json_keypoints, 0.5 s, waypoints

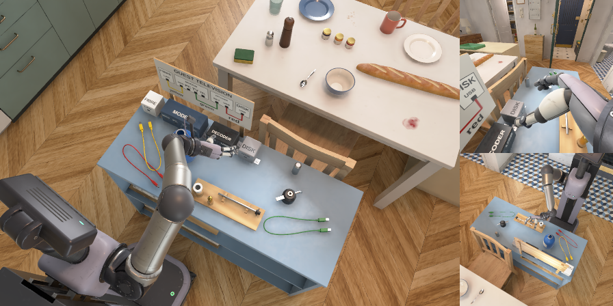R 584 -160 234, 75 -9 -66, -12 -99 0, 72, tips 13 -4 105, 20 81 106, 6 81 105, -8 34 55. Base. Camera 94 -430 1352, 38 19 -91, 47 -88 1
{"arm": {"points": [494.8, -149.1, 312.9, 589.9, -114.3, 233.7, 578.9, -206.0, 234.0], "thumb": [12.9, -3.6, 104.7], "index": [19.8, 81.4, 105.6], "middle": [5.6, 81.5, 105.4], "ring": [-8.4, 33.6, 55.1]}, "base": [0.0, 0.0, 0.000]}

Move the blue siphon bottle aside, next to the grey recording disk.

{"arm": {"points": [439.5, 46.9, 294.0, 540.0, 67.6, 216.5, 516.4, -21.7, 217.1], "thumb": [12.9, -3.4, 104.8], "index": [19.8, 81.5, 105.6], "middle": [5.6, 81.7, 105.4], "ring": [-8.5, 33.6, 55.2]}, "base": [-0.1, -0.1, 0.000]}
